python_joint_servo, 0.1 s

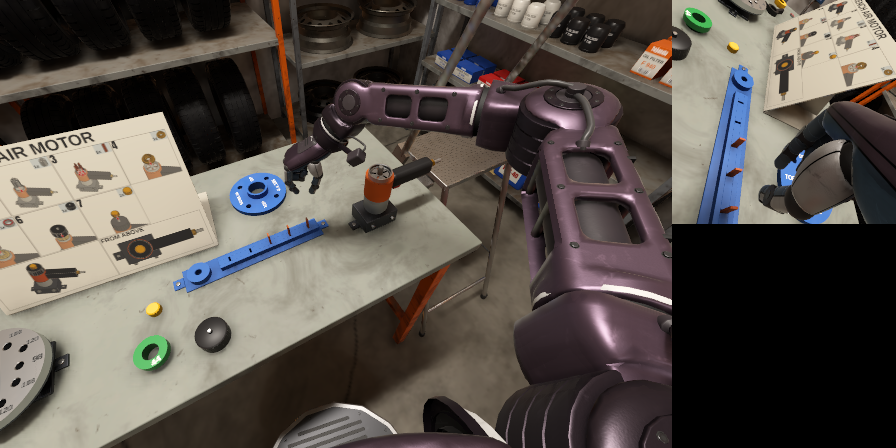R joints 93 40 -103 86 118 -48 -43, 537 -75 163, 1 2 -100, 23 97 2, 9, tips 13 24 105, 13 54 105, 6 36 62, -9 35 54, -18 33 49. Torso joints 717. Base. Camera 123 -23 581, 59 -17 -79, -28 -96 0
arm.servo_j([1.629, 0.693, -1.796, 1.503, 2.067, -0.842, -0.744])
arm.gripper.move(0.009)
arm.move_thumb(0.013, 0.024, 0.105)
arm.move_index(0.013, 0.054, 0.105)
arm.move_middle(0.006, 0.036, 0.062)
arm.move_ring(-0.009, 0.035, 0.054)
arm.move_little(-0.018, 0.033, 0.049)
torso.move(0.717)
base.move(0.000, 0.000, 0.000)

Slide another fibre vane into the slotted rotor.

arm.servo_j([1.537, 0.570, -1.747, 1.391, 2.091, -0.898, -0.917])
arm.move_index(0.013, 0.055, 0.105)
arm.move_middle(0.006, 0.037, 0.062)
arm.move_ring(-0.009, 0.034, 0.055)
arm.move_little(-0.018, 0.033, 0.050)
